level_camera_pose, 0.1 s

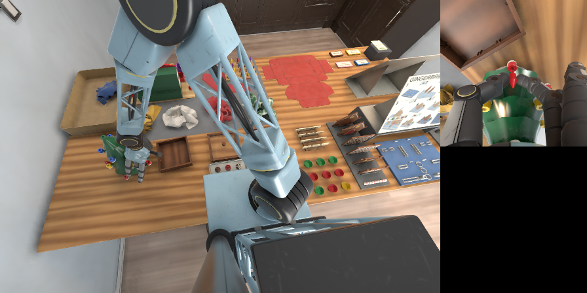R -383 765 294, -21 98 0, -29 -6 -95, 9, tips 0 -19 175, 30 103 174, 0 14 177, -30 95 176. Base. Camera 1655, 0 90 43, 100 0 0
R404691323479598500471494405009t500500500i500500500m500500500r500500500 B500500500

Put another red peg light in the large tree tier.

R404692324478598500471494404000t500508497i500505497m500488495
